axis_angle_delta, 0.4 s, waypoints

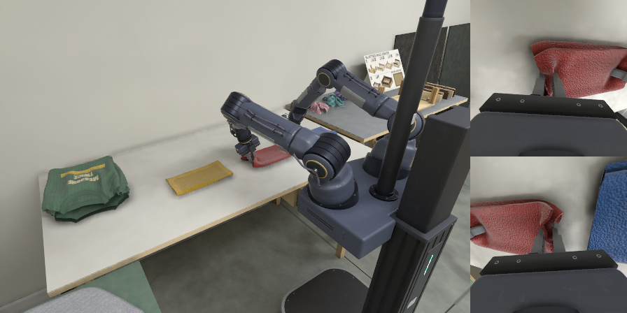R 587 -109 838, 0 31 -95, 0 -95 -31, 15. L 587 100 839, 0 -32 -95, 0 -95 32, 14. Base. Camera -445 824 1589, 74 -45 -50, -53 -85 -3

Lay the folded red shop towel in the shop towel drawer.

right position: 0.0 0.3 -0.1; rotation: -0.59 0.49 0.64 0.2; gripper: 0.9
left position: -0.1 -0.3 -0.2; rotation: -0.64 0.71 0.30 0.5; gripper: 0.7
base: 0.0 0.0 0.0
